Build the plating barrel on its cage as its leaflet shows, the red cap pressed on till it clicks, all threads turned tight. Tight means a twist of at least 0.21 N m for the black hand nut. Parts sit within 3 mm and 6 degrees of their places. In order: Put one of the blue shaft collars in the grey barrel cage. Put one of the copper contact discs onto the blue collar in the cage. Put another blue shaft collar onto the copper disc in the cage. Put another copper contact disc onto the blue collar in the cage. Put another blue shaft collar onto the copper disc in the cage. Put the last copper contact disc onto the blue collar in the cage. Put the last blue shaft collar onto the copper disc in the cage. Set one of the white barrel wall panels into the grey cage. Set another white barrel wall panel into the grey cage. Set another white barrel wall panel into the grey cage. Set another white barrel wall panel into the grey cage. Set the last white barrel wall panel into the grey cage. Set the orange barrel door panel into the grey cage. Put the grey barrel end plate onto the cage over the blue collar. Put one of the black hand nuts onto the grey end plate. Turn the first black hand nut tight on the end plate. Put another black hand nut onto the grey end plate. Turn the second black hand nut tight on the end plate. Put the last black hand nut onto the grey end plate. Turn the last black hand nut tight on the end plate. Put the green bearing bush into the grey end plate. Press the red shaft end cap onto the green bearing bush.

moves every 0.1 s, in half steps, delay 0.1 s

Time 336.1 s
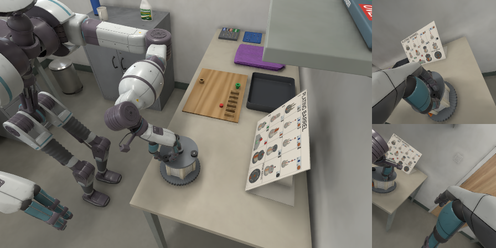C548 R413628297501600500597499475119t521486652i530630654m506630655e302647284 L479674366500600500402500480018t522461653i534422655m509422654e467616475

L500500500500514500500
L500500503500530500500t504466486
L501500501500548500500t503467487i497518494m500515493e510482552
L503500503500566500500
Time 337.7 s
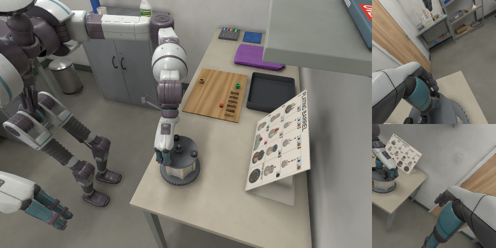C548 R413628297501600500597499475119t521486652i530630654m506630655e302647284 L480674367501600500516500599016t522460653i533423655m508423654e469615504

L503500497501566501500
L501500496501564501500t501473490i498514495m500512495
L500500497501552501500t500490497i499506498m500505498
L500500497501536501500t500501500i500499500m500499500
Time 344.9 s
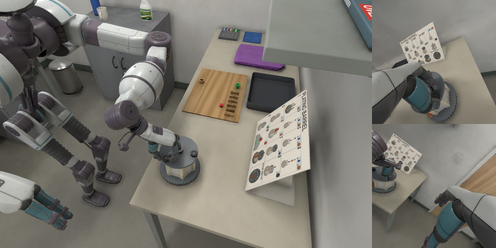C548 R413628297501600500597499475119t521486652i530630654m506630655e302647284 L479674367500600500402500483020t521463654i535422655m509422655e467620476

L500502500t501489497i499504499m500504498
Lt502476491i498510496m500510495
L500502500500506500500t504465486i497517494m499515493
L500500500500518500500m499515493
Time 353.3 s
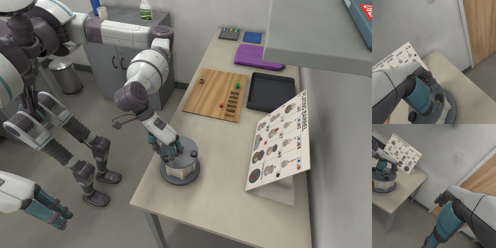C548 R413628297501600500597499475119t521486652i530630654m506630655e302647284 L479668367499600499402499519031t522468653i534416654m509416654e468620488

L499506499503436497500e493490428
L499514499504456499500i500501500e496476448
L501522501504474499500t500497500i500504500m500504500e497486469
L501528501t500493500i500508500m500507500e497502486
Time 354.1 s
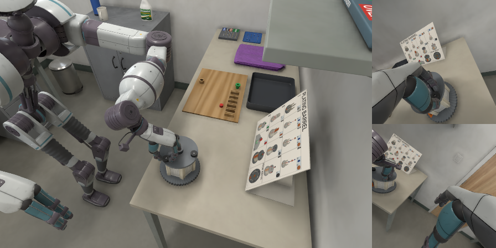C548 R413628297501600500597499475119t521486652i530630654m506630655e302647284 L479674367500600500402500483021t522463653i534422655m509421655e467619476

L500502500500502500500t502478492i498513495m499511495
L500502500500512500500t504467487i497519493m499516493
L499500501500526500500
L500500503500544500500m499515494
L501500501500564500500e510482567
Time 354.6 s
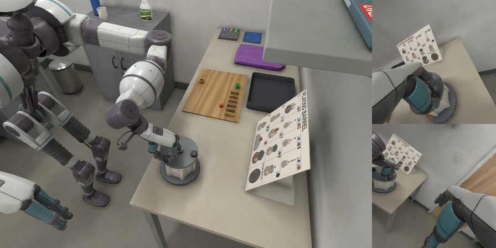C548 R413628297501600500597499475119t521486652i530630654m506630655e302647284 L479674366500600500400500496016t522460652i535424655m509423654e468618481

L501500501499586501500
L501500501499600501500e507486598
L503500503499598501500
L503500503496590501500e501476569
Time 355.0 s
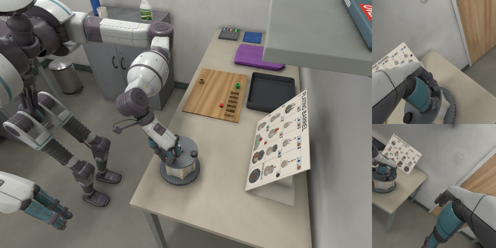C548 R413628297501600500597499475119t521486652i530630654m506630655e302647284 L479674367500600502418499557015t522460652i535424654m508424654e469615498

L501500501496584501500
L503502500497576503500e498486535
L503502500497568503500
L503500500499566501500
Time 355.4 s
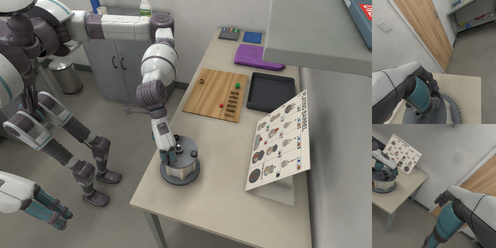C548 R413628297501600500597499475119t521486652i530630654m506630655e302647284 L479674367501600501465499594015t523460652i535424654m508424654e469611506

L501502499499566501500
L501502499499566501500
L501502499500566503500e496554473
L503502497500568503500e492576455
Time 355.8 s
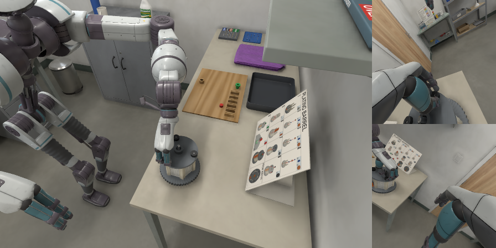C548 R413628297501600500597499475119t521486652i530630654m506630655e302647284 L480674367501600500513499599015t523460652i535424654m508424654e469617503

L503502497500572503500t502471489
L500502497500564503500t500486496i498508498m500507497
L500502497501548501500t499500500i500501500m500499500
L500498497500520500500i500499500
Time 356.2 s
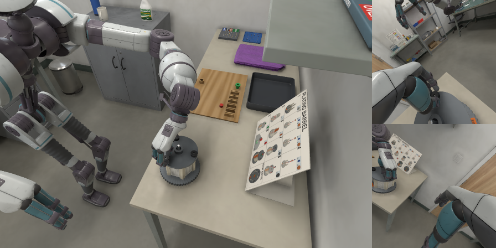C548 R413628297501600500597499475119t521486652i530630654m506630655e302647284 L480674367500600500558500582017t523461653i535424655m508424654e468626492

L500494500500490500500t500500499m500499500
L500486500501462501500t500499499i500499499m500499500
L500476500500440500500t500500499i500499500m500498500e505472551
L499476501500428500500t500505500i500494500m500495500e505462559
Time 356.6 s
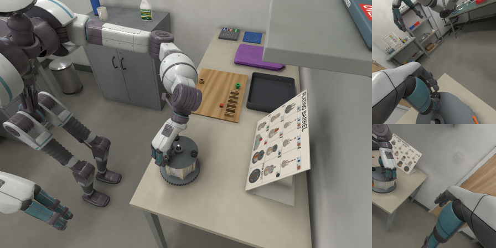C548 R413628297501600500597499475119t521486652i530630654m506630655e302647284 L480672367500600501546500589019t523462652i535422654m508422654e468623497

L497482503499428499500t499506501i499494500m501494500e504460552
L497488500499430499500e503470540
L499492499497428500500e497508525
L499498501497426500500e494534511
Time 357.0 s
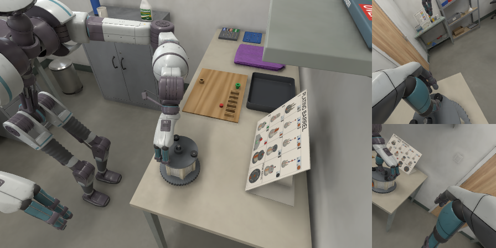C548 R413628297501600500597499475119t521486652i530630654m506630655e302647284 L480668367500600501494499600031t522467653i534416654m509416654e468618506

L500498500499426499500
L499498499501422499500
L497500497501416499500
L499502499500412497500
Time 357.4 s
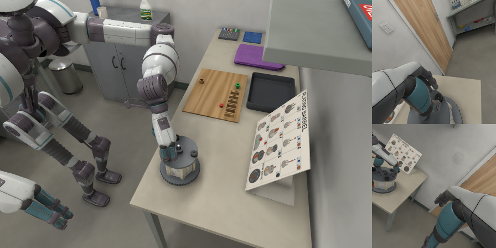C548 R413628297501600500597499475119t521486652i530630654m506630655e302647284 L479668367499600500441499581031t522468653i534416654m509416654e468622502

L499500499501402499500e500502426
L499500499503398497500
L500500497503406497500e493504402
L497504497504420499500e493490414
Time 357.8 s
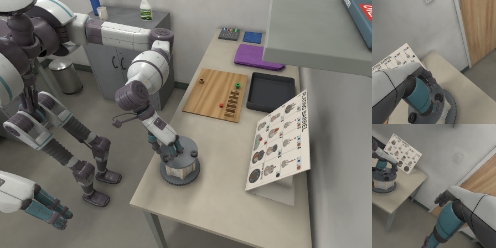C548 R413628297501600500597499475119t521486652i530630654m506630655e302647284 L479668367499600499403499522031t522468653i534416654m509416654e468624486

L499508499504442499500e497468432
L500516500504462496500t499498500i500501500m500502500e500462455
L501526501503480497500t499494500i500505500m500505500e502464476
L500526500t500491500i500508500m500508500e501470490
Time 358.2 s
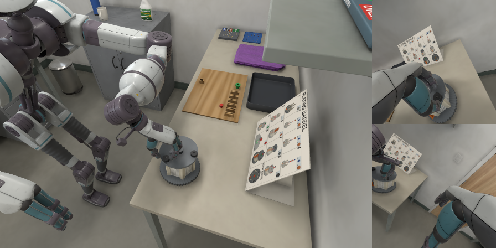C548 R413628297501600500597499475119t521486652i530630654m506630655e302647284 L479671366500600499401500484030t521467653i534417654m509417654e467617476

L500516500t500494500m500503500e501482496
Lt501492498i499503499m500504499
L500502500t502480493i498508497m500509496
Lt504469488i497514495m499515494
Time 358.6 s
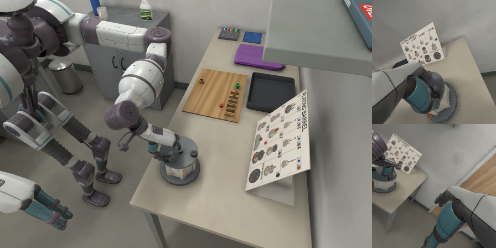C548 R413628297501600500597499475119t521486652i530630654m506630655e302647284 L479674366500600500402500483019t521461653i534422654m509421654e468615476

L500502500501504501500t504469488m499515493
L501502501500516500500t504469488i498516495m499516493
L501502501500530500500
L501502501500552500500e508488551
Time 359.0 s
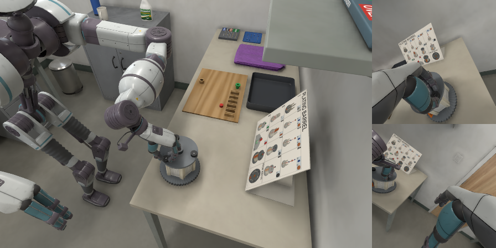C548 R413628297501600500597499475119t521486652i530630654m506630655e302647284 L479674367500600500400500491016t522459652i534423654m508423654e468614479

L503502500500572500500
L501502501499590501500e507490589
L501502501499600501500e504490595
L501504501497596500500e501490583
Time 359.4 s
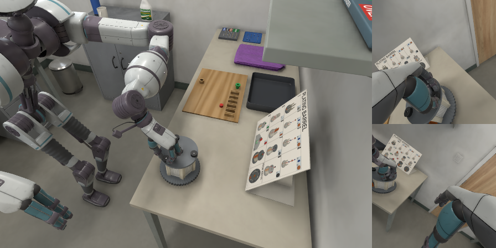C548 R413628297501600500597499475119t521486652i530630654m506630655e302647284 L479674367500600502411499546015t522459652i534423654m508423654e470611496

L501504501496588501500e500478562
L501504499497580503500
L501504499497572503500
L501504499497566503500
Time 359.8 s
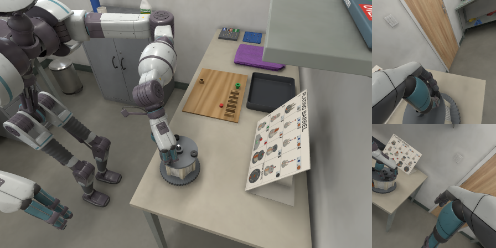C548 R413628297501600500597499475119t521486652i530630654m506630655e302647284 L479674367501600501455499589015t522459652i534423654m508423654e469607505

L501504499499564501500e499508507
L501504499499564501500
L500504497499564501500
L500506497499564501500t502473490i497514495m500513495e496566476
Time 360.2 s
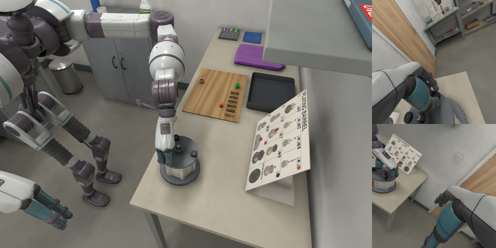C548 R413628297501600500597499475119t521486652i530630654m506630655e302647284 L480673367501600501501499600008t522454651i534425654m508425653e469610504

L500510500500568503500t503479492i498510497m500513495e492588460
L501512499500574503500t504478491
L500512500501566501500t504482493i499507498m499511495
L500512500500548500500t502497499i499498500m500502498
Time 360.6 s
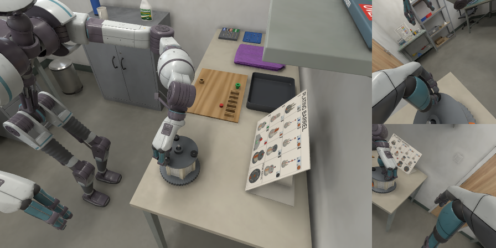C548 R413628297501600500597499475119t521486652i530630654m506630655e302647284 L480672367500600499550500586004t521451651i533429653m509425654e468623494

L500510500501520501500t501512502i500490501m500493500
L500504500501490501500t500517503i501487502m501490501
L500496500501464499500t500520503i501486502m500490501
L501486504501442499500t501520503i500494501m500496501e505470554
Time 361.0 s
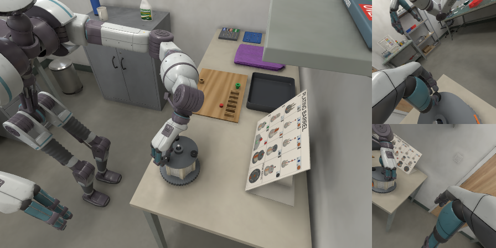C548 R413628297501600500597499475119t521486652i530630654m506630655e302647284 L480672366500600500556500583020t521459652i534419654m509418654e468623494

L500480503500430500500t501509501i500499500m500499500e505460559
L499480501497430500500t501500500e504458552
L497486500497432500500t500496500
L497490500499432499500e500480531
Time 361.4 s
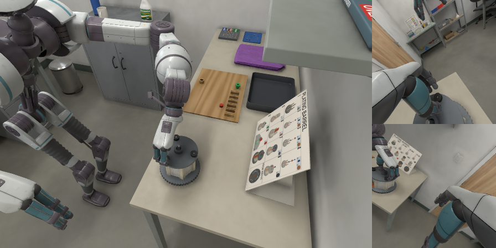C548 R413628297501600500597499475119t521486652i530630654m506630655e302647284 L480669367500600501509499600036t522472653i534415655m509416654e469614504

L497496500499430499500
L500498500499430499500
L500496500499428499500t500499500
L499498499499424499500
